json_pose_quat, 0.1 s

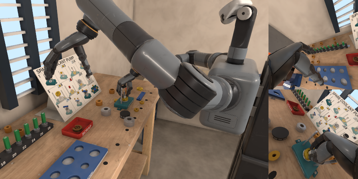R 599 -97 65, 0 1 -100, 79 62 0, 14, tips 16 29 123, 25 60 125, 6 60 125, -13 42 57. L 516 416 373, 0 0 -100, -79 -61 0, 96, tips 17 13 122, 29 -106 123, 6 -107 125, -18 -107 121. Base. Camera 68 860 588, 40 -82 -41, -89 -45 5
{"right": {"position": [0.599, -0.097, 0.065], "rotation": [0.003, -0.437, -0.899, -0.001], "gripper": 0.014, "thumb": [0.016, 0.029, 0.123], "index": [0.025, 0.060, 0.125], "middle": [0.006, 0.060, 0.125], "ring": [-0.013, 0.042, 0.057]}, "left": {"position": [0.516, 0.416, 0.373], "rotation": [0.002, 0.898, -0.439, 0.000], "gripper": 0.096, "thumb": [0.017, 0.013, 0.122], "index": [0.029, -0.106, 0.123], "middle": [0.006, -0.107, 0.125], "ring": [-0.018, -0.107, 0.121]}, "base": [0.000, 0.000, 0.000]}

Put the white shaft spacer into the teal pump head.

{"right": {"position": [0.600, -0.097, 0.102], "rotation": [0.003, -0.437, -0.899, -0.002], "gripper": 0.038, "thumb": [0.016, 0.017, 0.123], "index": [0.026, 0.075, 0.125], "middle": [0.006, 0.075, 0.125], "ring": [-0.013, 0.041, 0.062]}}
